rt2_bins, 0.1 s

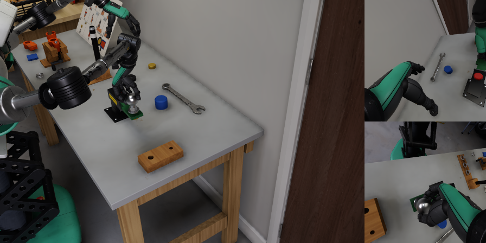R 543 -143 166, 30 -30 -91, -66 62 -42, 40, tips 14 19 124, 22 74 125, 4 73 125, -12 70 121, -27 71 110. L 602 115 302, 0 0 -100, -90 43 0, 96, tips 15 12 123, 21 -106 124, 4 -106 125, -13 -107 122, -28 -104 102. Base. Camera 286 -1305 946, 29 74 -61, 92 -39 -4

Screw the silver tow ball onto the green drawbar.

0 128 129 128 129 128 86 188 128 128 128 128 128 128 128 128 128 128 128 128 128 128 128 128 128 128 128 128 128 0 128 128 128 128 128 128 128 128 128 128 128 128 128 128 128 128 128 128
